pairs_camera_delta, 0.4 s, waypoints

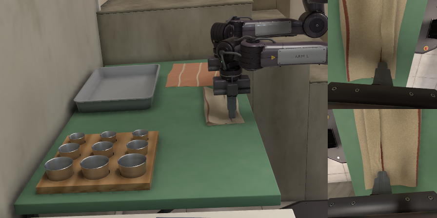R 223 -79 1663, 8 93 36, -99 5 8, 0. L 215 15 1415, 8 93 36, 100 -5 -8, 0. Base. Camera 556, -8 -93 -36

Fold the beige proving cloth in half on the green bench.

R: position x=+1 y=+2 z=+0 rotation rx=+0.4 ry=-0.1 rz=+0.2 | L: position x=+1 y=+2 z=+1 | base forward=+0 left=+0 turn_left=+0.0
